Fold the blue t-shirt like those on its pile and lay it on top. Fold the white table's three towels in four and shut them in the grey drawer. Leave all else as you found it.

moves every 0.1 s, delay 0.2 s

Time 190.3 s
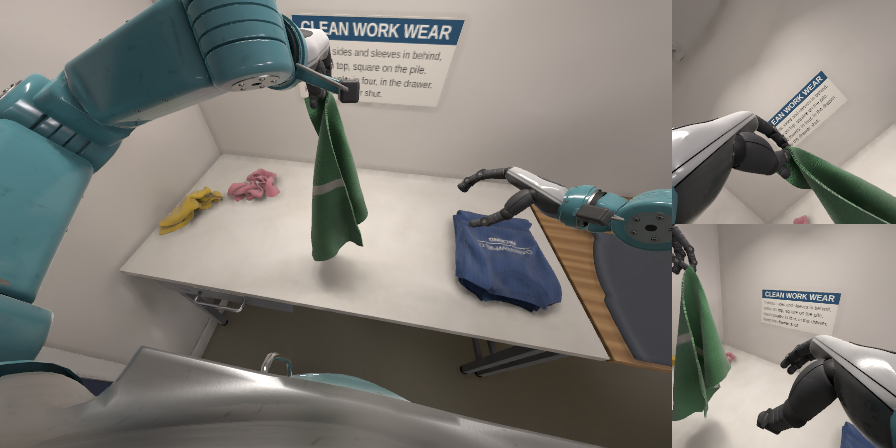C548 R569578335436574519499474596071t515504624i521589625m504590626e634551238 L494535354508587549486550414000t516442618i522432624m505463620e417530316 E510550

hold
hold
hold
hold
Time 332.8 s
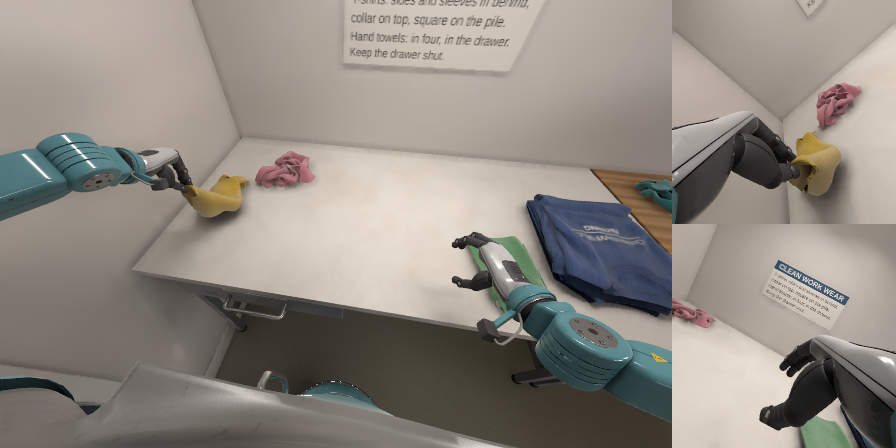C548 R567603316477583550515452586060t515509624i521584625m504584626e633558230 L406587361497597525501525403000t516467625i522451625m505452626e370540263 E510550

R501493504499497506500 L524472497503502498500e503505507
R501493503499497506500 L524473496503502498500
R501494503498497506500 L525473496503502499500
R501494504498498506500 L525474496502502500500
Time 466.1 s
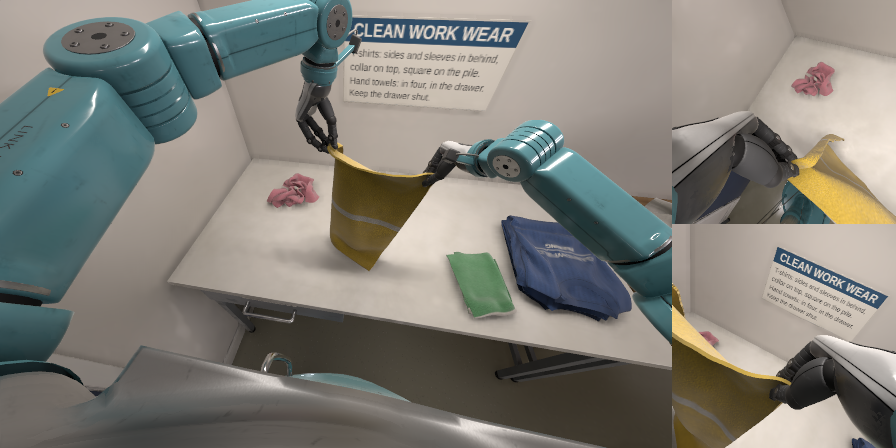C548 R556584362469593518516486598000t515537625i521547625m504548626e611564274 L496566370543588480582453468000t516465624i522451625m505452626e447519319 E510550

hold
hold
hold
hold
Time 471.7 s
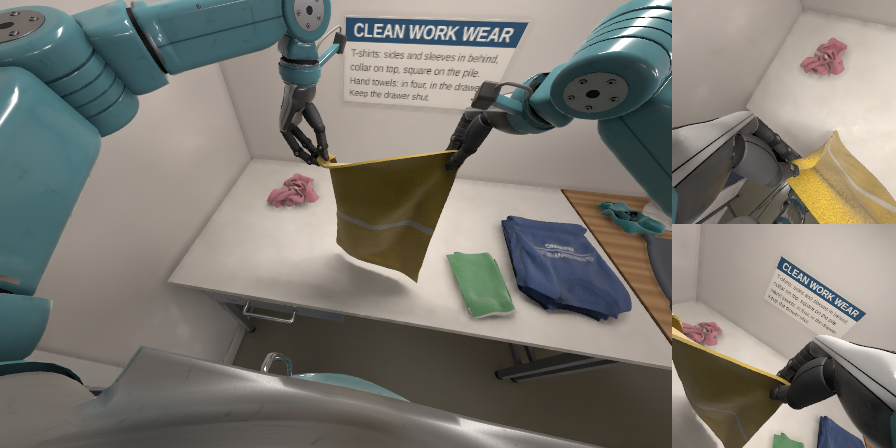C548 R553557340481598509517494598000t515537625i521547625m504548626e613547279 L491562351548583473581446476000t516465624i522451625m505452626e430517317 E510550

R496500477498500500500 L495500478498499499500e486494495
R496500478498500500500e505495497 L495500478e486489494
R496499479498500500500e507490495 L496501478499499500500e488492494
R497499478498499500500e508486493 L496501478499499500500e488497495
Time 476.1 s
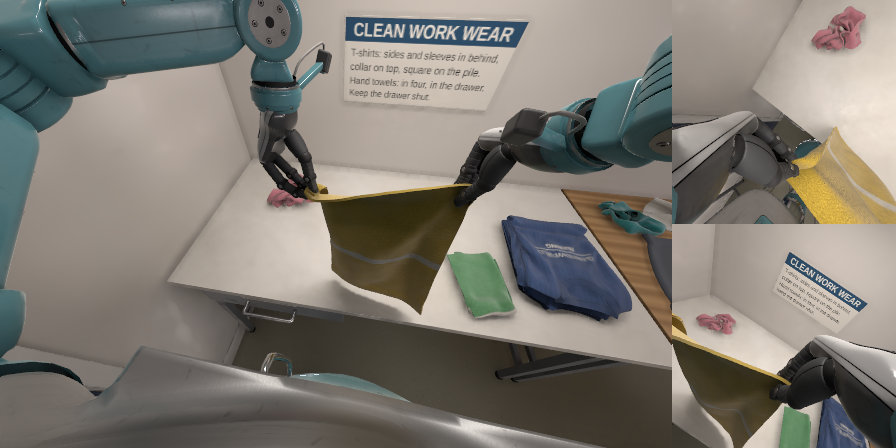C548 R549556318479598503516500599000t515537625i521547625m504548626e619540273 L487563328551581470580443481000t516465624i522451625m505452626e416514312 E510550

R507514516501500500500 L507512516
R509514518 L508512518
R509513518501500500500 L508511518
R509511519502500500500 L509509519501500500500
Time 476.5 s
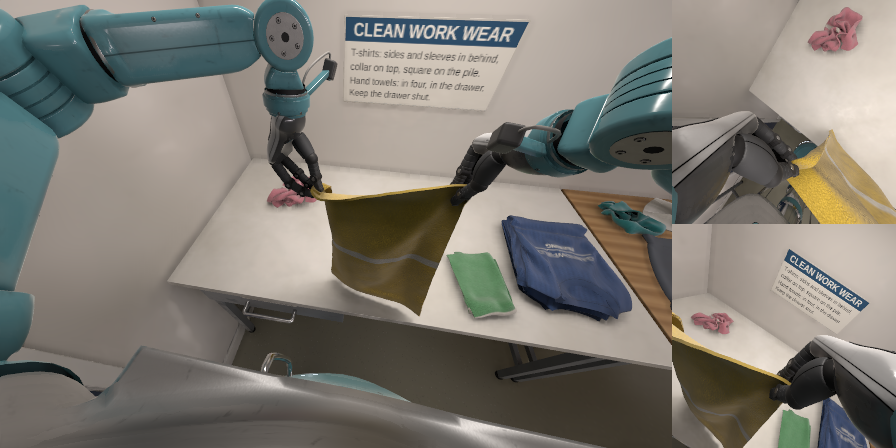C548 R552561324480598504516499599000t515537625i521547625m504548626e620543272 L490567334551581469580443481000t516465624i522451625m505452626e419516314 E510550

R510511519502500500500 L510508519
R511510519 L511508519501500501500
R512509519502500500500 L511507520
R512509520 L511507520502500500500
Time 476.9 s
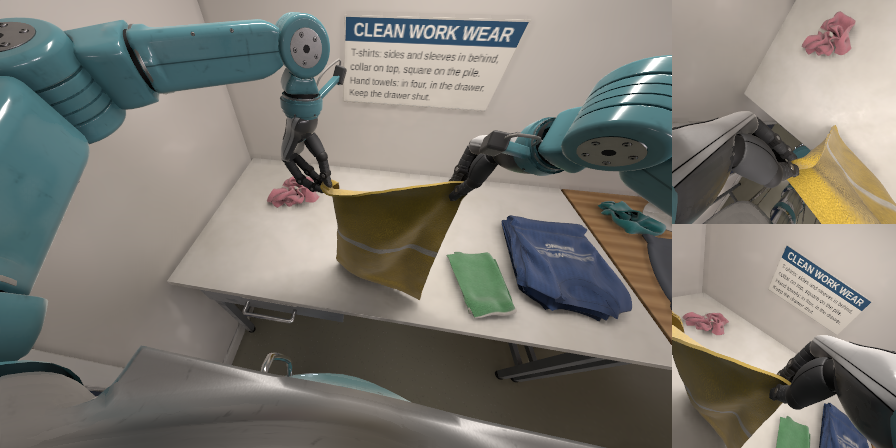C548 R556566332480598506516497599000t515537625i521547625m504548626e621546271 L494571342550581470580443481000t516465624i522451625m505452626e426519317 E510550

R511509520502500499500 L510507520502500500500
R509509520 L509507520503501501500
R508510520502500500500 L509508520503502502500
R508511520503500500500 L509508520504503503500
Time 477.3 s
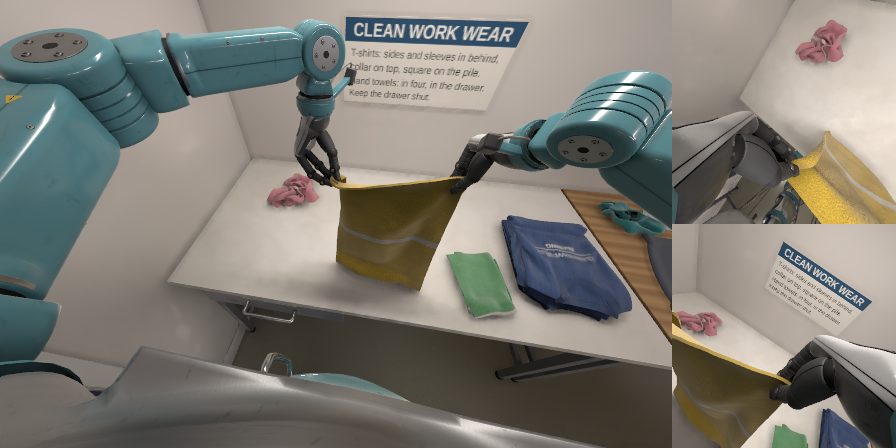C548 R560570340481598508516495599000t515537625i521547625m504548626e621549270 L498574351549582471580444479000t516465624i522451625m505452626e434521318 E510550

R508511519 L508508520505503503500
R507511519502501500500e497502503 L508508520505503503500
R506510519503501500500 L507509520505503503500
R505508517 L505507516504502503500
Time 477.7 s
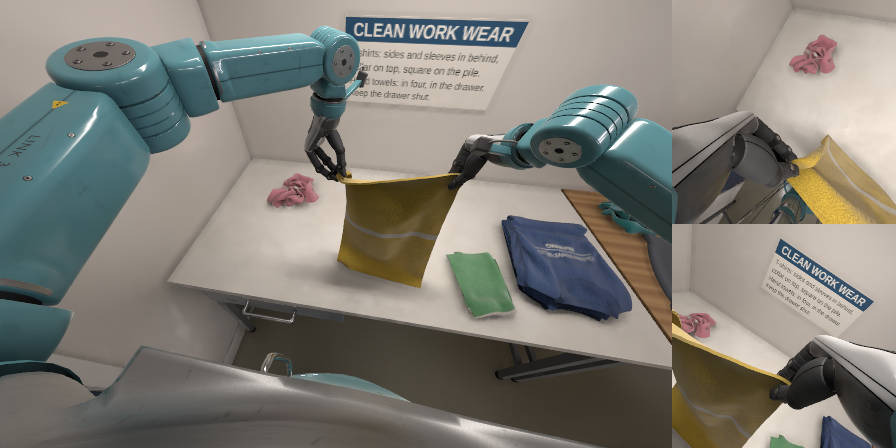C548 R563575349481598511516492598000t515537625i521547625m504548626e620551271 L501578359545585473581449473000t516465624i522451625m505452626e443523319 E510550

R504507512501500499500 L503505511503501502500
R502503506 L502502506
R500501501501500500500
hold
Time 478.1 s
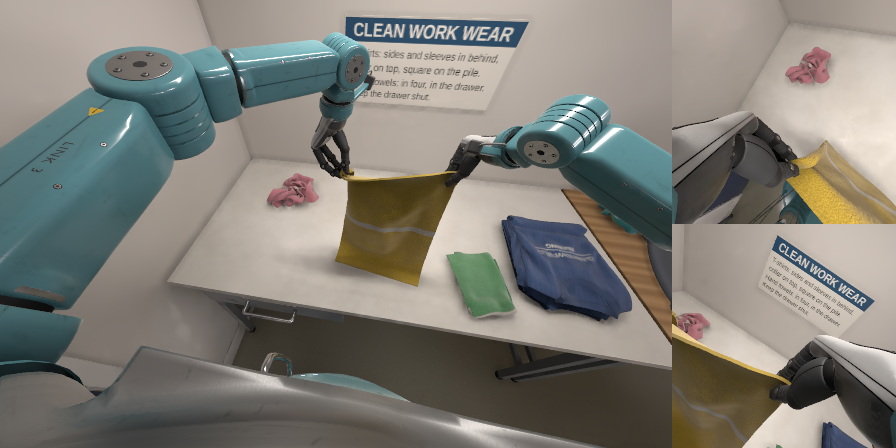C548 R565578355481597513516490598000t515537625i521547625m504548626e618552272 L503580365541588476582453468000t516465624i522451625m505452626e450525319 E510550

L500500500
hold
hold
hold
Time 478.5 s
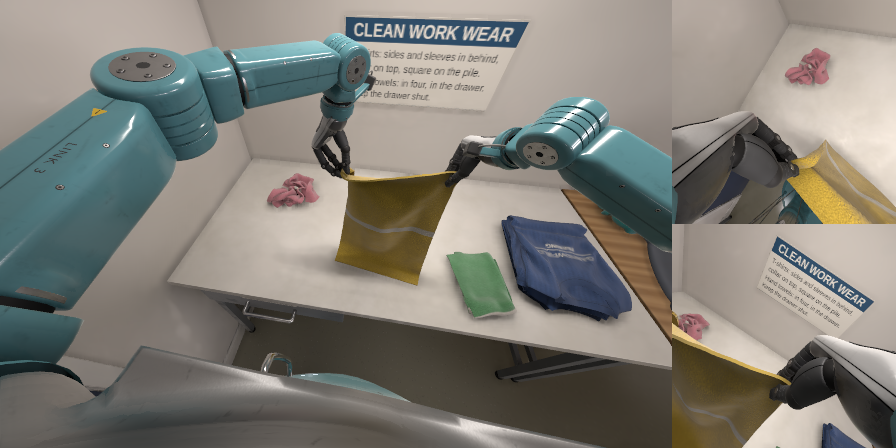C548 R565578355481597514516489598000t515537625i521547625m504548626e618552272 L504581366541588476582453468000t516465624i522451625m505452626e451525319 E510550

hold
hold
hold
hold
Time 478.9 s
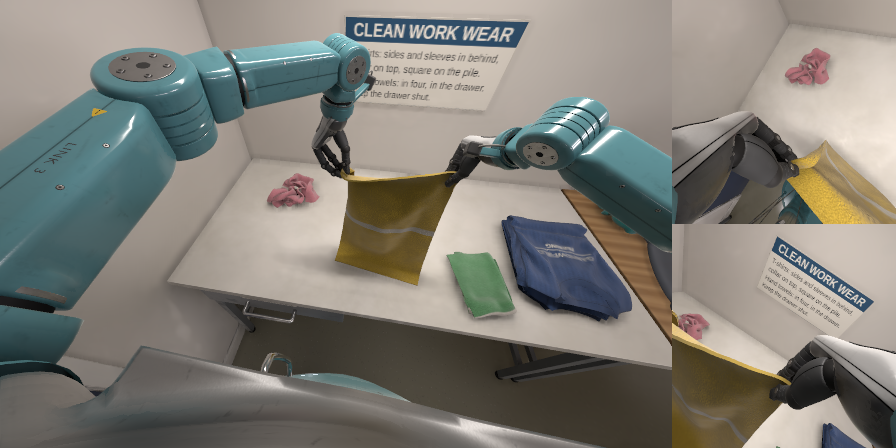C548 R565578355481597514516489598000t515537625i521547625m504548626e618552272 L504581366541588476582453468000t516465624i522451625m505452626e451525319 E510550

hold
hold
hold
hold
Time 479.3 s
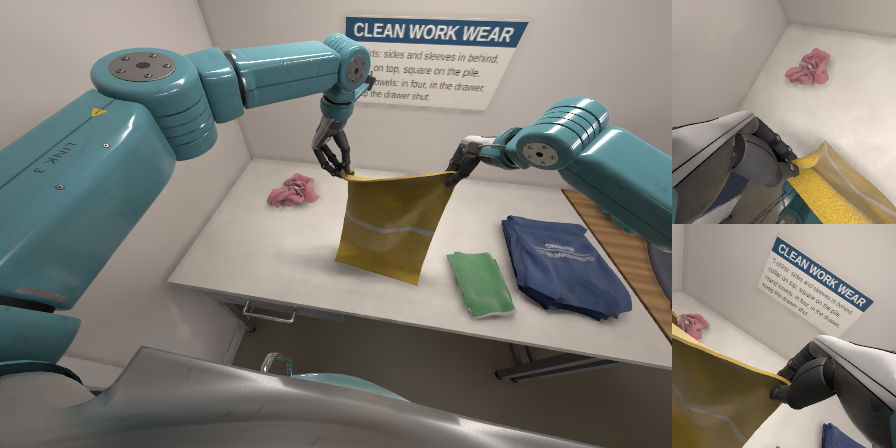C548 R565578355481597514516489598000t515537625i521547625m504548626e618552272 L504581366541588476582453468000t516465624i522451625m505452626e451525319 E510550

hold
hold
hold
hold
hold
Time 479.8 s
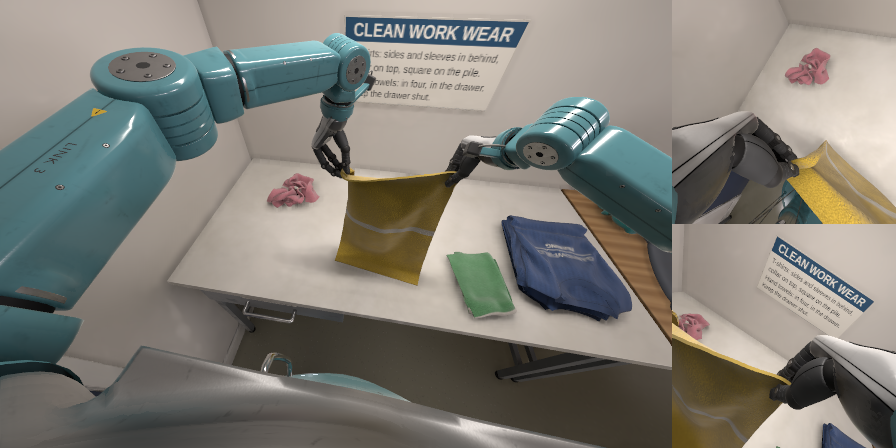C548 R565578355481597514516489598000t515537625i521547625m504548626e618552272 L504581366541588476582453468000t516465624i522451625m505452626e451525319 E510550

hold
R501502501 L500503502501501501500
R501506503500501500500 L501506505502502501500
R501511504501502500500 L503511508502504502500
R502514505501503500500 L504514510503505503500
R502515505501503500500 L504515511503505503500
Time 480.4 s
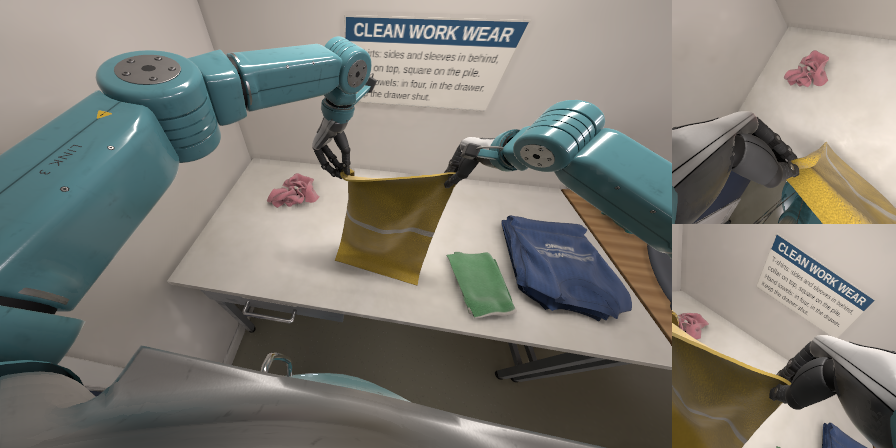C548 R565580356482597514517489598000t515537625i521547625m504548626e618553272 L504582367540589477582454466000t516465624i522451625m505452626e452525319 E510550

R502515504501503499500 L503515511503505503500
R502516504 L503516510504505503500
R502516505501502500500 L503516509505505503500
R502516505501502500500 L503516509505505504500
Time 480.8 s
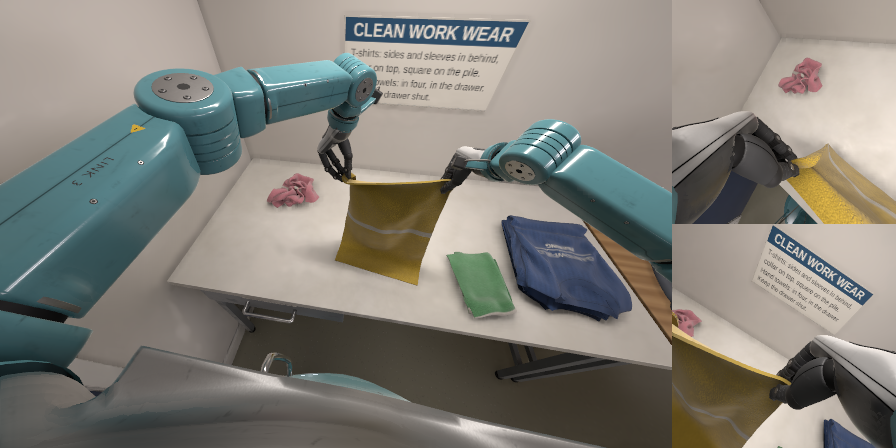C548 R566586358483597516521488597000t515537625i521547625m504548626e617556272 L505589372534591478581460458000t516465624i522451625m505452626e459529318 E510550

R501516504501502500500 L503515508505504504500
R501513503501502500500 L503512506504504503500
R502510502 L502510504503503502500
R501505502 L501505503
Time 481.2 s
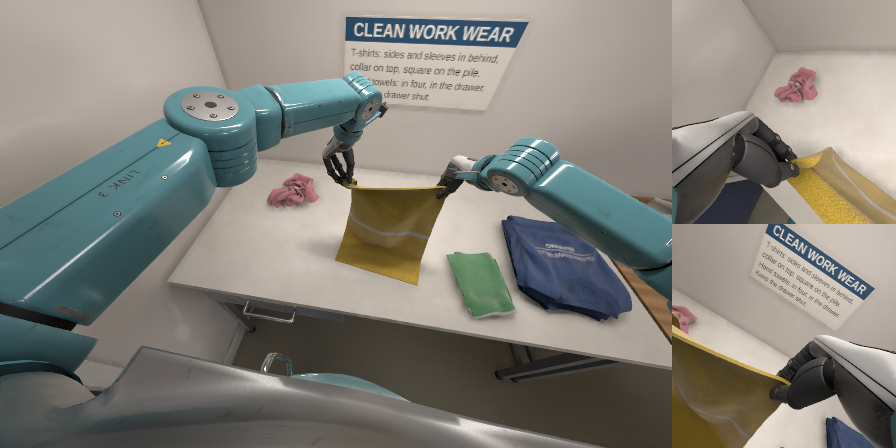C548 R567593360483597518524487596000t515537625i521547625m504548626e616559272 L506596376528594482580467450000t516465624i522451625m505452626e464533317 E510550

L500501501501500501500
hold
L500500500
hold
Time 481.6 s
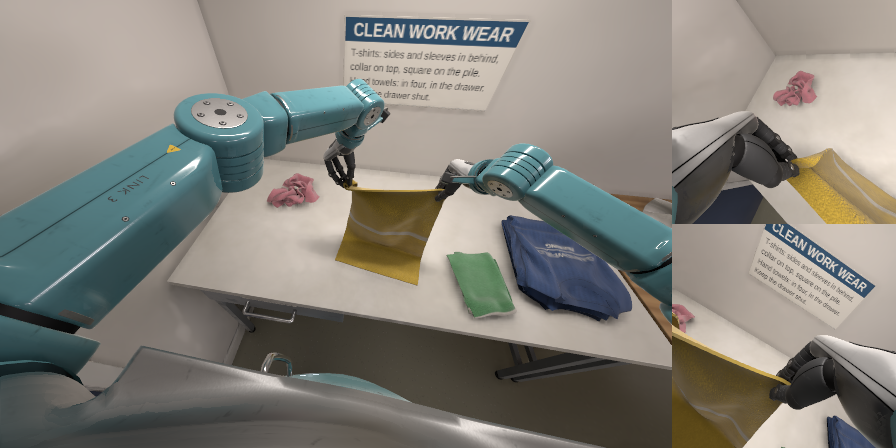C548 R567595361483597518524486596000t515537625i521547625m504548626e615561272 L507598377526595483579469448000t516465624i522451625m505452626e466535317 E510550

hold
hold
hold
hold
hold
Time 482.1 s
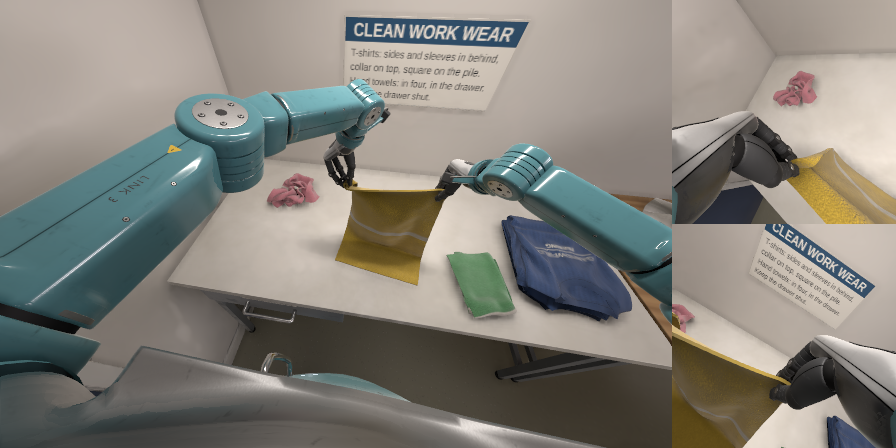C548 R567595361483597518524486596000t515537625i521547625m504548626e615561272 L507598377526595483580469448000t516465624i522451625m505452626e466535317 E510550

R500499500
Re502501501 L499499500e497503502
Re503503502 Le496504503
Re503506502 Le496505503
R501498500e502508502 Le497505503
Re502509503 L500499500e497506503
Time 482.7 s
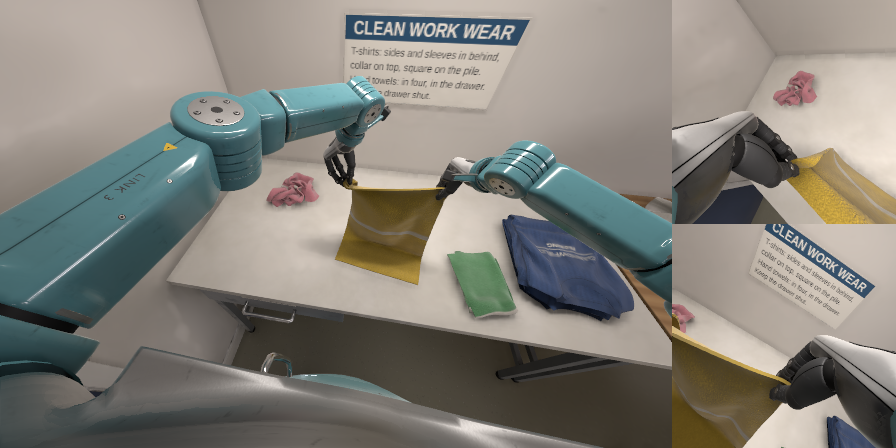C548 R567593361483597518524486596000t515537625i521547625m504548626e615559272 L506595376526595483579469448000t516465624i522451625m505452626e465534317 E510550

Re503510504 Le496507503
Re503511505 Le496508503
Re502512505 Le496509503
Re502512505 Le497508503
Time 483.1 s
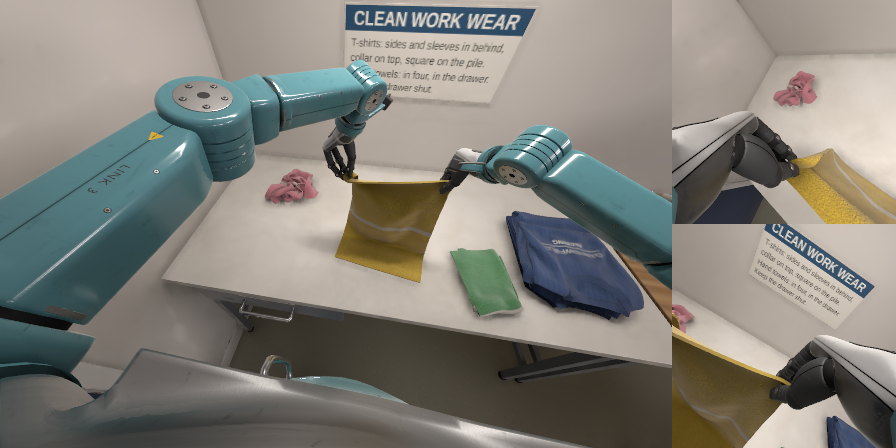C548 R567586359483597518524486596000t515537625i521547625m504548626e616557272 L506589375526595483580470448000t516465624i522451625m505452626e463530317 E510550

Re502512505 Le497509503
Re502512506 Le497509503
Re502513506 Le498510503
Re501513506 Le498510503
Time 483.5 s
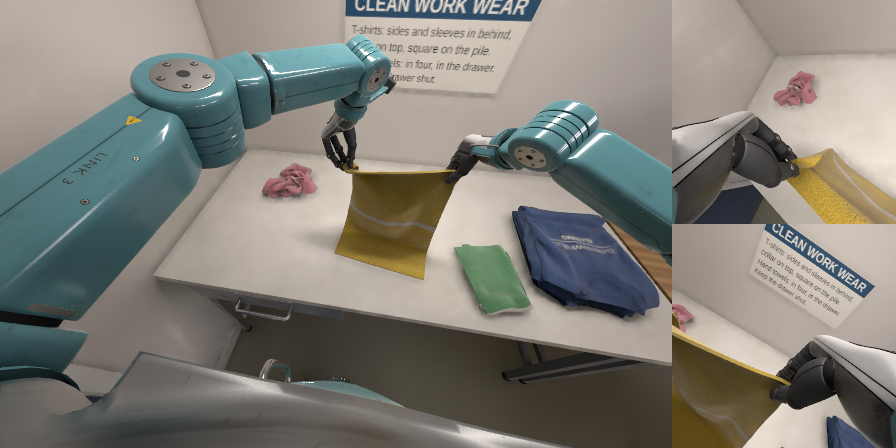C548 R566577358483597518524486596000t515537625i521547625m504548626e617553273 L506580373526595483580470448000t516465624i522451625m505452626e461525317 E510550

Re501511506 Le498509503
Re501511506 Le499509502
R500501500e501511506 Le499509502
Re501510505 L500501501e499508502
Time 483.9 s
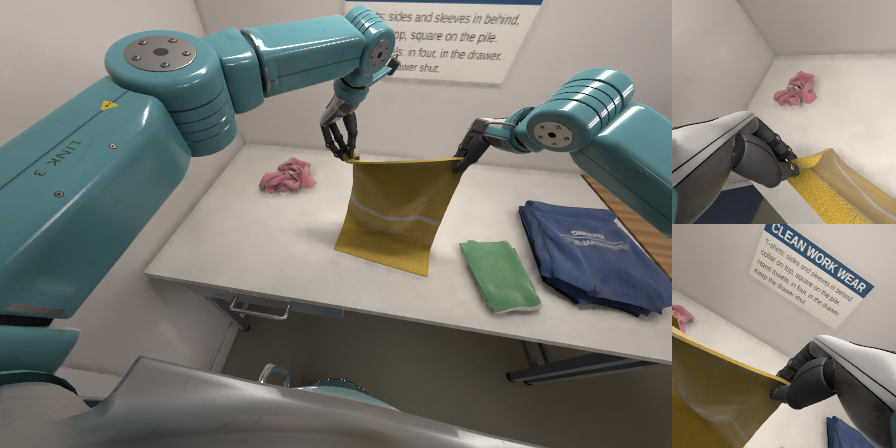C548 R566568356483597518524486596000t515537625i521547625m504548626e617549273 L506571371526595483579470448000t516465624i522451625m505452626e460520316 E510550

Re501507504 Le500507502
Re501505503 Le500505501
hold
R500501500
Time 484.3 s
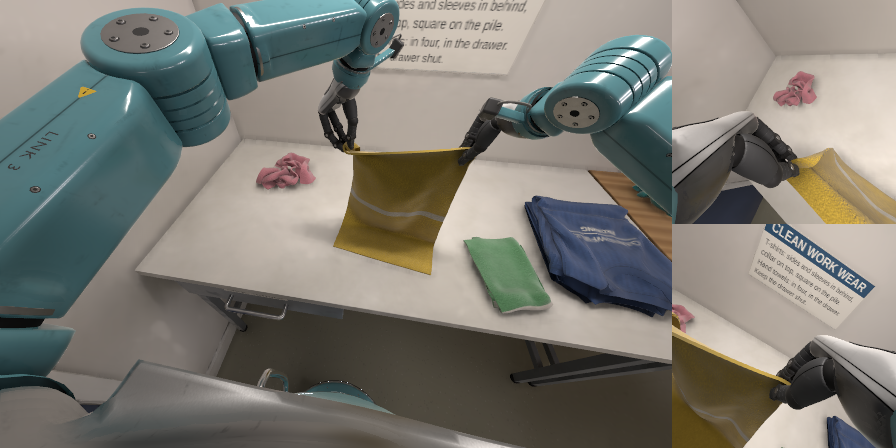C548 R566562354483597518524486596000t515537625i521547625m504548626e617546273 L505564369526595483579469448000t516465624i522451625m505452626e459517314 E510550

hold
hold
hold
L500501500
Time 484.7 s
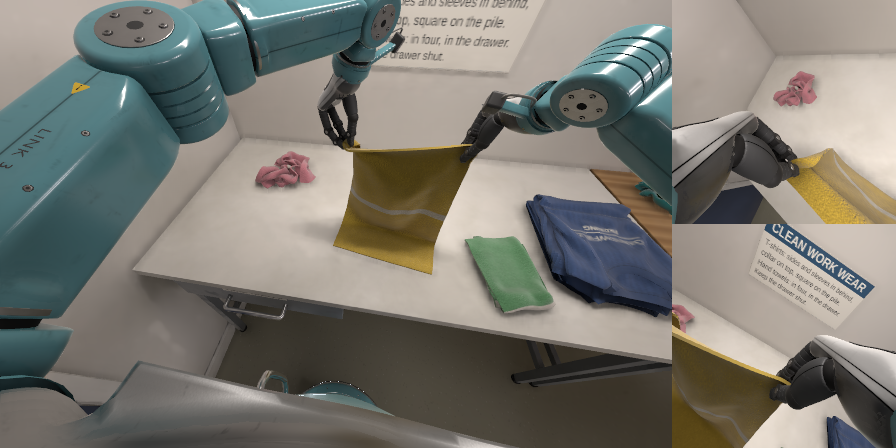C548 R566560353483597518524486596000t515537625i521547625m504548626e617546274 L505563369526595483580469448000t516465624i522451625m505452626e459516314 E510550

hold
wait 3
R501504501501500500500 L500504502501501500500
R502508503 L501508505502502501500
R502513506501501500500 L503513507503503502500
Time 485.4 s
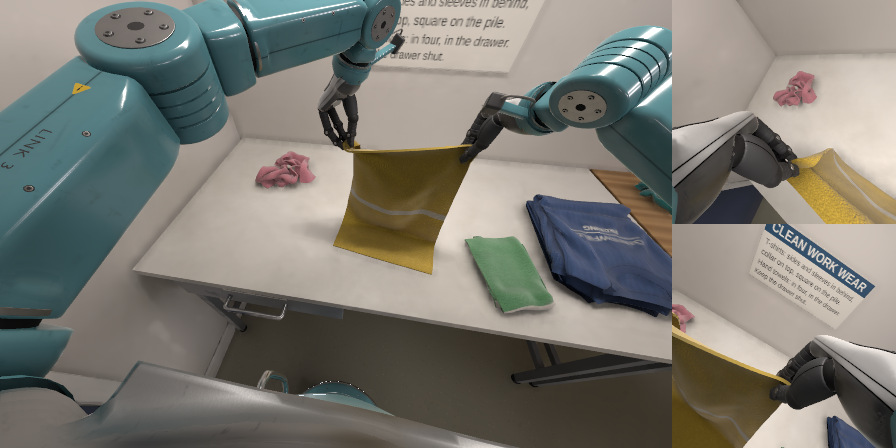C548 R566560353483597518524486596000t515537625i521547625m504548626e616546274 L505563369526595483579469448000t516465624i522451625m505452626e459516314 E510550

R503516508502501499500 L504516509503503502500
R503518508503501499500 L503518510504503502500
R504518508 L503518510504504502500
R503518508502501500500 L503518509504504502500
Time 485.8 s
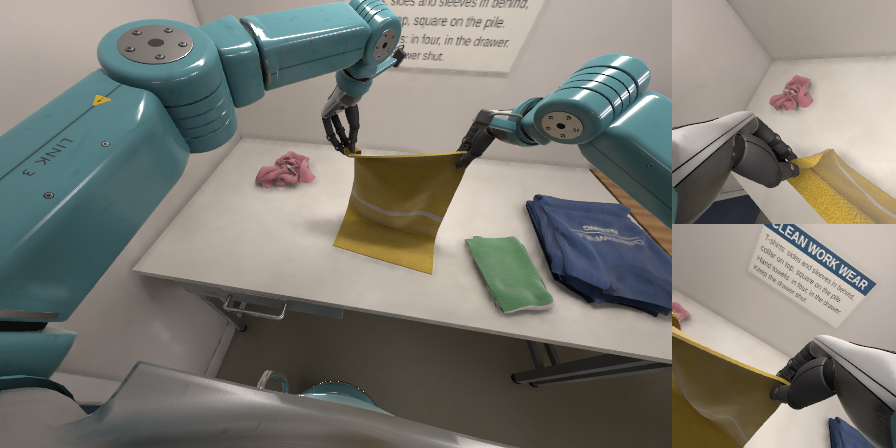C548 R566566356484597521525484595000t515537625i521547625m504548626e616549273 L506569372523596486578473443000t516465624i522451625m505452626e461519314 E510550

R503518508503501500500 L503518509504503502500
R503519507503501499500 L503519508504503501500
R504519507 L503519507503503500500e502515503
R503519507502500499500 L502519507502503500500e501518502
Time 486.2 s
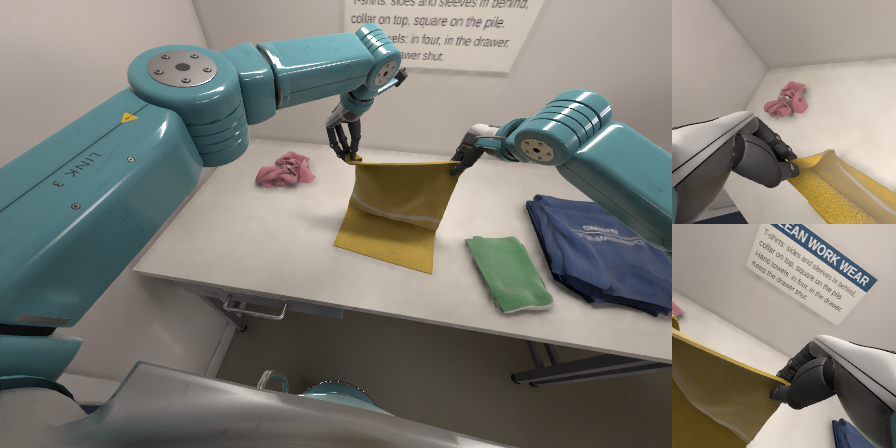C548 R568574360485596524526480594000t515537625i521547625m504548626e616553272 L508577376519598490575479438000t516465624i522451625m505452626e464524315 E510550

R503519507503500499500 L502519508502502500500e504519501
R503519506503500500500 L502519507502502500500e505517500
R503519505503500500500 L502519506502502500500e504517499
R502516505 L502516505502502500500
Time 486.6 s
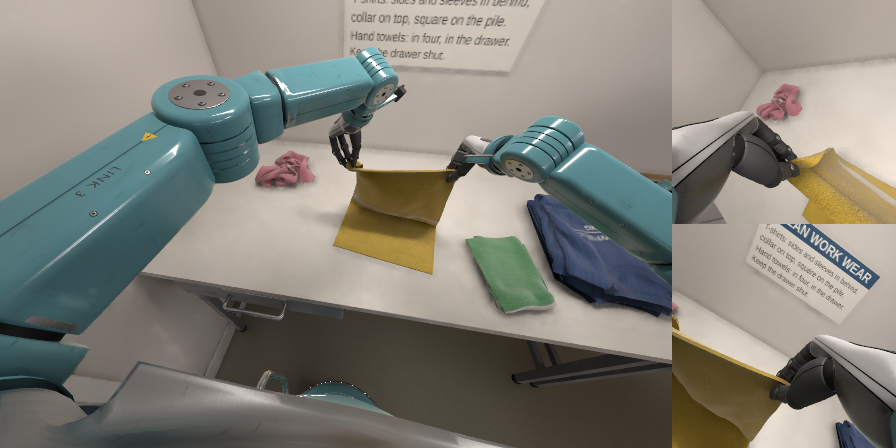C548 R569582362487595527526477594000t515537625i521547625m504548626e615557271 L509584379519598492573481435000t516465624i522451625m505452626e465530315 E510550

R502511504502500499500 L501512504
R502506502 L500506502501501500500
hold
hold
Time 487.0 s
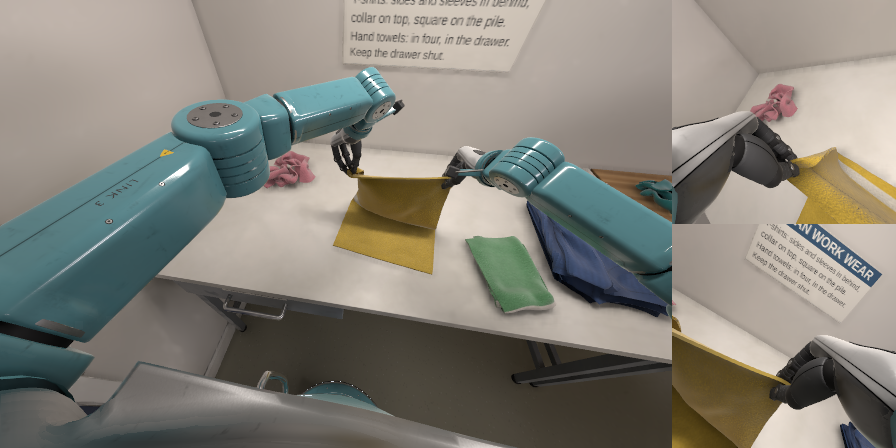C548 R570588364487595530526474593000t515537625i521547625m504548626e615560270 L510590381519598494571482433000t516465624i522451625m505452626e467535314 E510550

hold
L500500500
hold
hold
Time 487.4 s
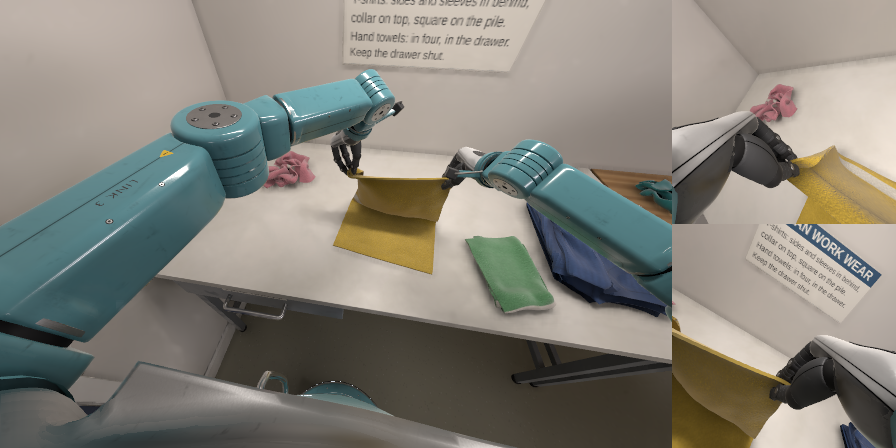C548 R570588365487594530526474593000t515537625i521547625m504548626e615560270 L510591381519598494571482432000t516465624i522451625m505452626e467536315 E510550

hold
hold
hold
hold
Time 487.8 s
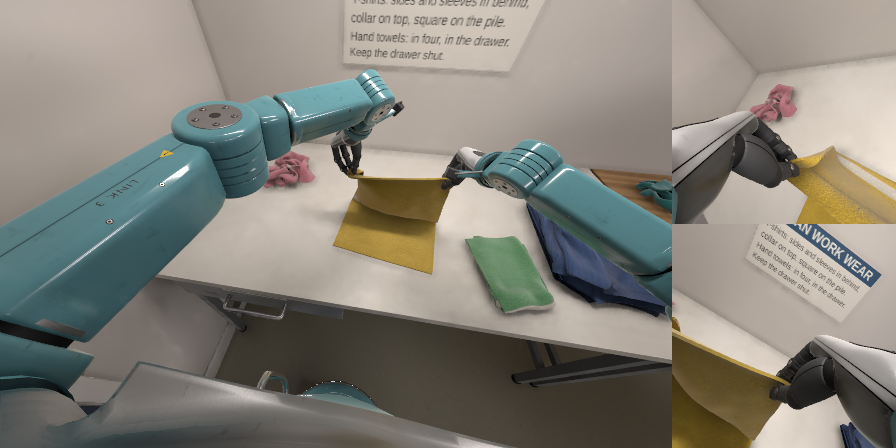C548 R570588365487594530526474593000t515537625i521547625m504548626e615560270 L510591381519598494571482432000t516465624i522451625m505452626e467536315 E510550

hold
hold
R500503498 L499504499
R499509497501501499500 L499509498
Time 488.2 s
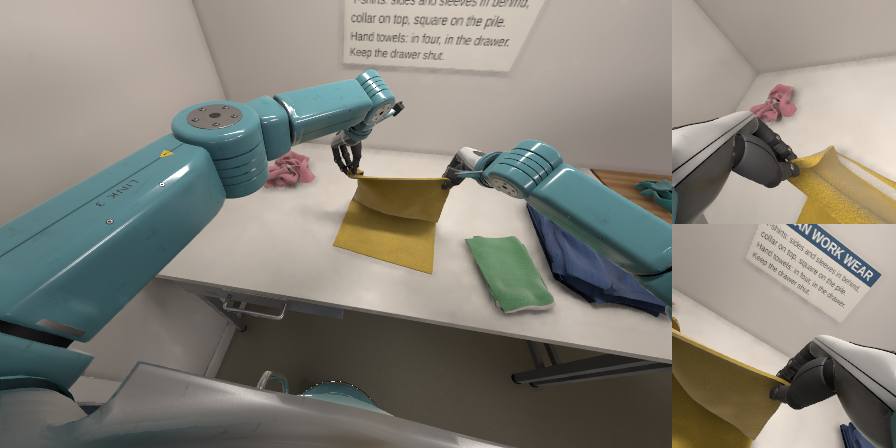C548 R570588365487594530526474593000t515537625i521547625m504548626e615560270 L510591381519598494571482432000t516465624i522451625m505452626e467536315 E510550

R499515495502502498500 L499514495499499500500
R499519493503502498500 L499518494498498500500
R500520491503502498500 L499520492498498499500
R500520490503502498500 L499519491498498499500
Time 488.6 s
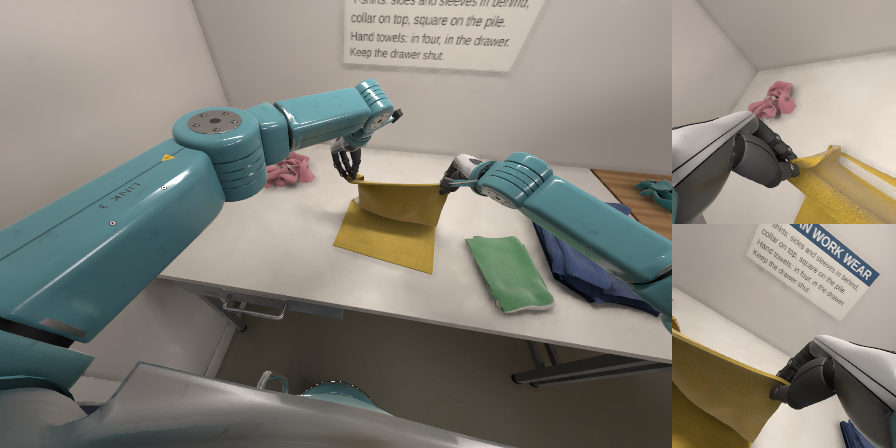C548 R569593363490594532527471592000t515537625i521547625m504548626e615563269 L509595380519598493572481433000t516465624i522451625m505452626e466538315 E510550

R499520490504502498500e502509491 L498519491498498499500
R499520490504501498500 L498519491497498498500
R499520489504500498500 L498518490497498498500
R498519488504500499500 L498518489497497498500
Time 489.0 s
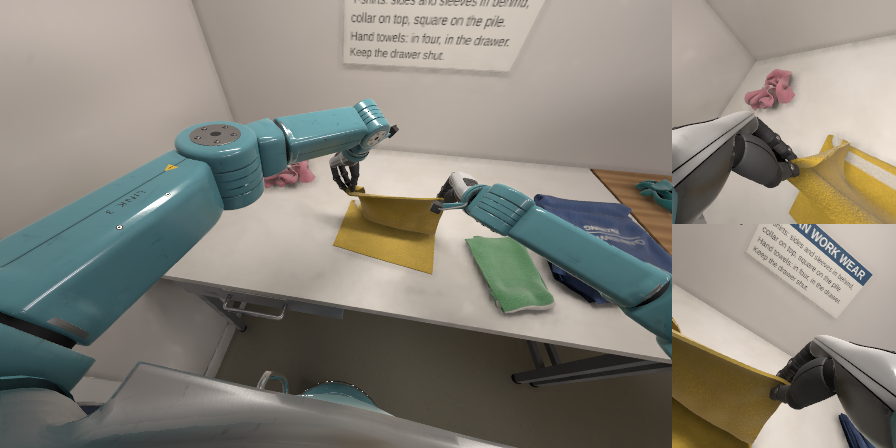C548 R569600360493593537528467590000t515537625i521547625m504548626e615567265 L509602376521597491574479436000t516465624i522451625m505452626e464542315 E510550

R499519487504500499500 L498518488497497498500
R499519487504500499500 L498518487497497498500
R499519487504500498500 L498517488497497497500e491506502
R499519487504500498500 L498518488497497497500
